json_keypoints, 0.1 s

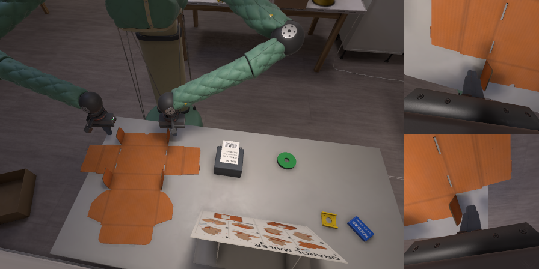R 608 -139 72, 0 0 -100, 1 -100 0, 0. L 606 179 73, 0 -1 -100, 1 -100 1, 0. Base. Camera 1218 359 959, -57 -5 -82, -5 100 -3
{"right": {"points": [607.8, -138.4, 191.8, 607.7, -128.6, 71.8, 608.0, -148.6, 71.8]}, "left": {"points": [605.9, 179.5, 192.6, 606.0, 168.9, 72.7, 605.8, 188.9, 72.6]}, "base": [0.0, 0.0, 0.000]}

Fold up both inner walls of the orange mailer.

{"right": {"points": [630.6, -177.5, 184.0, 630.3, -167.3, 63.9, 630.5, -188.6, 64.0]}, "left": {"points": [627.1, 219.7, 184.6, 627.1, 209.1, 64.7, 626.9, 229.1, 64.6]}}
